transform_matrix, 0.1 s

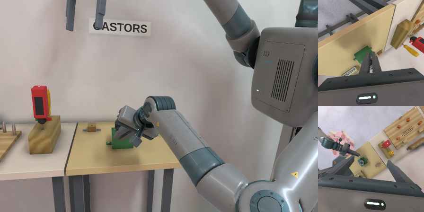R 739 -202 428, 10 24 -97, 71 -70 -10, 128. L 625 -95 72, 35 -70 -62, 87 -1 50, 9. Base. Camera 683 663 437, -23 -92 -31, -97 23 6
right matrix: 0.700 0.707 0.102 0.739 0.672 -0.700 0.240 -0.202 0.241 -0.099 -0.965 0.428; gripper: 0.128
left matrix: 0.357 0.867 0.348 0.625 0.711 -0.010 -0.703 -0.095 -0.606 0.498 -0.620 0.072; gripper: 0.009
base: 0.000 0.000 0.000

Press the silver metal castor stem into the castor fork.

right matrix: 0.700 0.707 0.103 0.739 0.672 -0.700 0.241 -0.202 0.242 -0.099 -0.965 0.428
left matrix: 0.357 0.867 0.348 0.624 0.710 -0.010 -0.704 -0.109 -0.607 0.498 -0.620 0.072; gripper: 0.000
